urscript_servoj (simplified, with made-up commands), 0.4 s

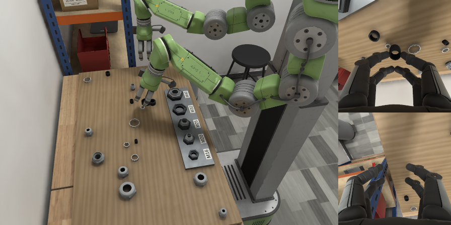R joints 21 -26 85 52 124 143 23, 441 -339 98, 0 0 -100, 19 98 0, 49, tips 19 -32 147, 18 33 147, -18 33 147, -18 -33 146. L joints -33 -9 47 81 37 -122 -37, 494 -48 95, 34 -13 -93, 36 93 0, 22, tips 18 20 146, 18 -18 146, -18 -7 143, -18 8 143. Torso joints 771. Base. Camera 547 740 832, -14 -68 -72, -98 19 1
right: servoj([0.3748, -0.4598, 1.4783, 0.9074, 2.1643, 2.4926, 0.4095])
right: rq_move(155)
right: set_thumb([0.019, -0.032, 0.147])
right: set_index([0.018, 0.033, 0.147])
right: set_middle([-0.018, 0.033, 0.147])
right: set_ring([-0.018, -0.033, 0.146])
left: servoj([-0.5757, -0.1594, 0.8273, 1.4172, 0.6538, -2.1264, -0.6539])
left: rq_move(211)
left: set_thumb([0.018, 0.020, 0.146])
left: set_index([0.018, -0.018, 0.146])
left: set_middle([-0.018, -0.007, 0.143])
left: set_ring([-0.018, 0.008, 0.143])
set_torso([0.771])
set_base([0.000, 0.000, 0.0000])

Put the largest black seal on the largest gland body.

right: servoj([0.3743, -0.4579, 1.4765, 0.9073, 2.1651, 2.4915, 0.4108])
right: rq_move(154)
right: set_ring([-0.018, -0.032, 0.147])
left: servoj([-0.8796, -0.3367, 0.9470, 1.4825, 0.5830, -2.2292, -0.2336])
left: rq_move(240)
left: set_thumb([0.018, 0.012, 0.143])
left: set_index([0.018, -0.006, 0.142])
left: set_middle([-0.018, -0.007, 0.142])
